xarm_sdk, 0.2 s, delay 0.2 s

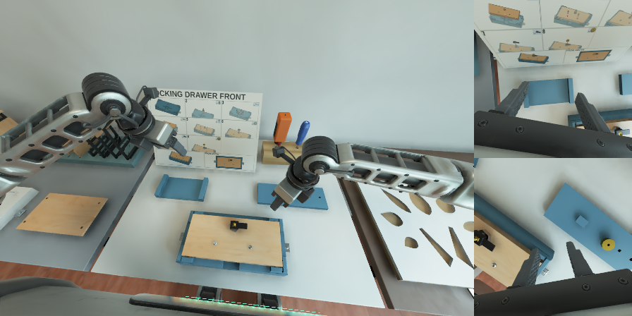R 339 -102 93, 0 16 -99, 75 -65 -10, 46. L 426 234 196, 33 -10 -94, -29 -96 0, 80. Base. Camera 117 7 532, 65 6 -76, 9 -100 0
right.set_servo_cartesian([338.9, -101.9, 92.8, -174.0, -6.9, 48.2])
right.set_gripper_position(354)
left.set_servo_cartesian([426.3, 233.9, 196.5, 180.0, -20.2, -16.8])
left.set_gripper_position(614)
base.move(0.0, 0.0, 0.0)

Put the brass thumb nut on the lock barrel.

right.set_servo_cartesian([388.4, -173.2, 73.5, -178.6, -1.1, 20.9])
left.set_servo_cartesian([426.3, 233.7, 196.7, 180.0, -20.2, -16.8])
